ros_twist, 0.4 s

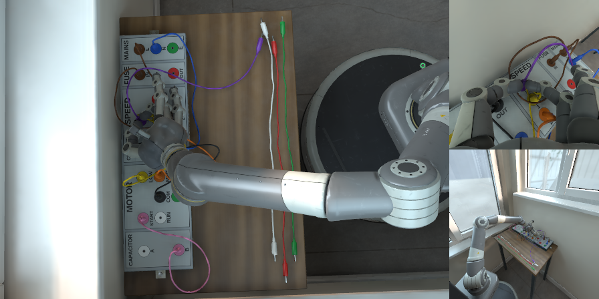R 710 -281 71, 22 -72 -66, -90 -41 14, 4, tips 0 -15 158, 30 99 175, 0 12 162, -30 98 175. Base. Camera 614 12 1373, -4 -11 -99, -90 43 -1

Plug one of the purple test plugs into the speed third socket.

twist: {linear: {x: 0.001, y: -0.001, z: 0.017}, angular: {x: 0.00, y: 0.00, z: 0.00}}
gripper: {position: 0.000}
thumb: {thumb_x: 0.000, thumb_y: 0.003, thumb_z: -0.001}
index: {index_x: 0.000, index_y: -0.005, index_z: 0.002}
middle: {middle_x: 0.000, middle_y: -0.005, middle_z: -0.005}
ring: {ring_x: 0.000, ring_y: -0.007, ring_z: 0.002}
cmd_vel: {linear: {x: 0.000, y: 0.000}, angular: {z: 0.000}}
